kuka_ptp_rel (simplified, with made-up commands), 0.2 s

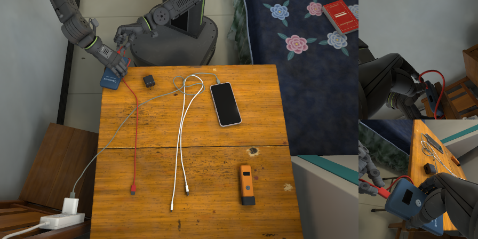R joints 54 23 -77 79 84 -53 -50, 491 16 668, 6 1 -100, -6 100 1, 63, tips 6 0 105, 16 76 106, 2 77 105, -11 78 102, -23 70 92. L joints -21 1 -28 102 124 -4 148, 415 -16 666, 98 10 -18, -12 99 -10, 0, tips 13 -31 104, 14 -45 106, 5 -37 60, -8 -34 54, -18 -33 49. Torso joints 604. Base. Camera 850 465 1551, -30 -15 -94, -45 89 0

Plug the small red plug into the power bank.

R: PTP_REL {A1 -0.06, A2 0.17, A3 -0.20, A4 0.69, A5 -1.14, A6 0.51, A7 1.99}
R: GRIP(48.6)
